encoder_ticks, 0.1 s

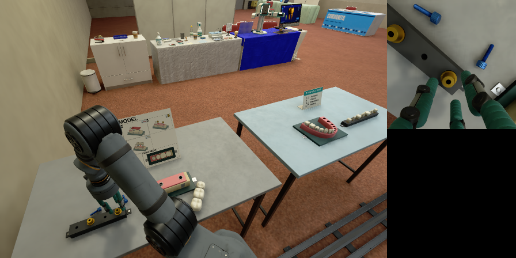R joints -27 3 35 118 -8 31 120, 501 202 75, 0 0 -100, 97 -25 0, 40. Torso joints 769. Base. Camera 12 123 814, 65 -41 -64, -53 -85 0
1743,2084,2444,3396,1958,2404,3416,40,769,0,0,2048

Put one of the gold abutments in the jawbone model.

1738,2086,2472,3395,1966,2372,3428,40,769,0,0,2048
